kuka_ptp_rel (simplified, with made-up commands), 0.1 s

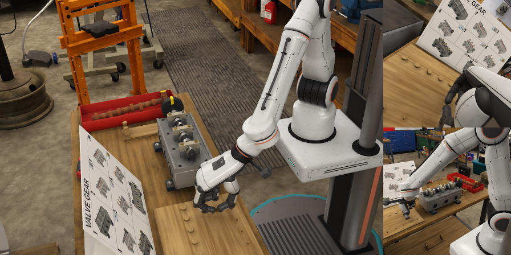R joints -41 11 125 -69 36 88, 510 283 30, 0 0 -100, 99 -12 0, 0, tips 24 53 155, 26 78 157, 9 62 97, -14 58 87, -30 57 79. Torso joints 472. Base. Camera 758 1172 958, -17 -81 -56, -97 24 -5

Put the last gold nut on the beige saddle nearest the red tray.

PTP_REL {A1 2.64, A2 -1.78, A3 -0.13, A4 4.34, A5 -2.95, A6 -8.04}
